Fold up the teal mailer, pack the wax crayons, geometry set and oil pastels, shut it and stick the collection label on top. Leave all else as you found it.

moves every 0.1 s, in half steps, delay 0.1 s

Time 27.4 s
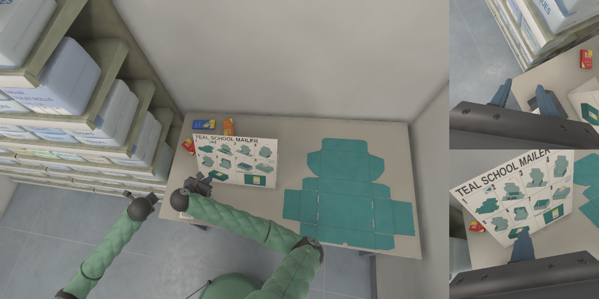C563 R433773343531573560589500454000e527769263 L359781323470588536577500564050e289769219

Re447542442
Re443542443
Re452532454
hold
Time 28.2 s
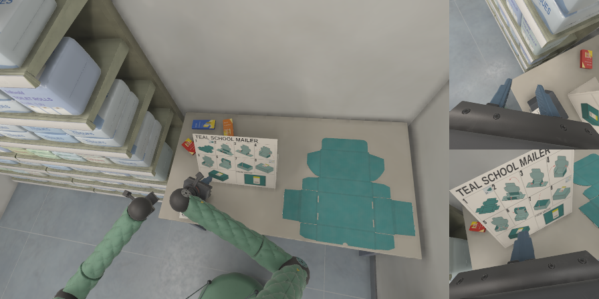C563 R433773343531573561589500454000e513780246 L359781323470588536577500564050e290768219

B500500499
B500500494
B500501487
B499501478
B499501469
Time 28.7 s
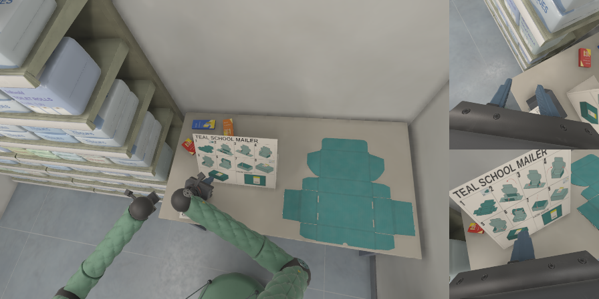C563 R436772343533573560588500453000e515780245 L361781324470588537578500563050e290768221

B499502461
B499502452
B499502445
B498502439
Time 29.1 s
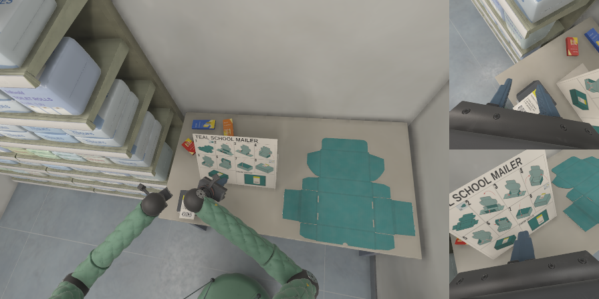C563 R450773340538573557583500445000e521780233 L374781329474588539583500555050e295768235

B498503432
B498503428
B498503422
B498503421
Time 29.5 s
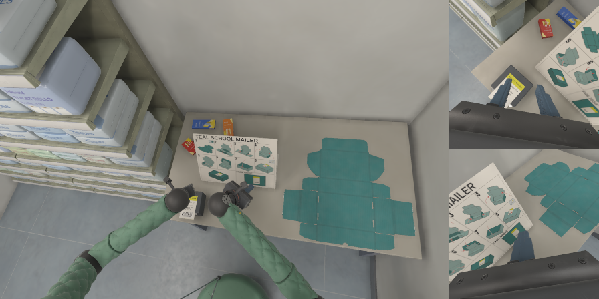C563 R483773329549573547570500428000e528780212 L406781334483588544593500536050e307768258

B498504417
B498504417
B498504415
B498503415
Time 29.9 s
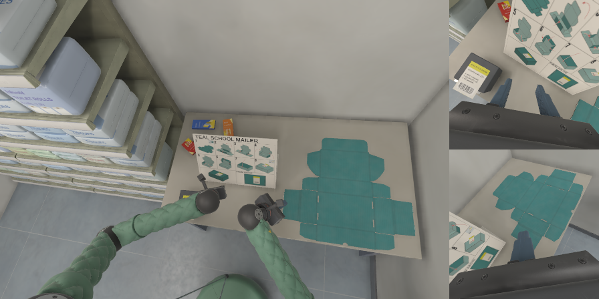C563 R515773309559573534551500414000e531780184 L442781332494588547599500513050e327768281

B498503415
B498503420
B498504423
B498503427
